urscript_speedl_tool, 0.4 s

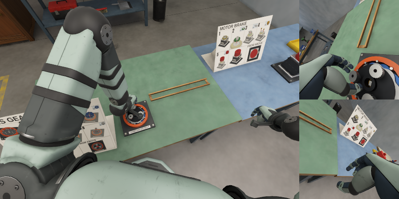R 449 546 213, 0 100 1, 38 -1 93, 20, tips 12 16 104, 13 62 105, 5 36 62, -8 34 55. L -89 640 322, 0 100 -1, -21 -1 -98, 40, tips 13 -12 105, 20 -65 106, 5 -64 105, -8 -34 53. Base. Head 12 60. Camera 718, 0 87 50, 100 0 0

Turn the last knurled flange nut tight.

speedl(in_tool([-0.001, 0.000, 0.000, 0.00, 0.00, 0.00]), a=5) # right
rq_move(190) # right
set_thumb([0.000, 0.000, 0.000]) # right
set_index([0.000, 0.000, 0.000]) # right
set_middle([0.000, 0.000, 0.000]) # right
set_ring([0.000, 0.000, 0.000]) # right
speedl(in_tool([-0.023, -0.048, 0.002, 0.00, 0.00, 0.00]), a=5) # left
rq_move(133) # left
set_thumb([0.000, 0.000, 0.000]) # left
set_index([0.000, 0.000, 0.000]) # left
set_middle([0.000, 0.000, 0.000]) # left
set_ring([0.000, 0.000, 0.000]) # left
set_base([0.000, 0.000, 0.000])
set_head([0.00, 0.00])
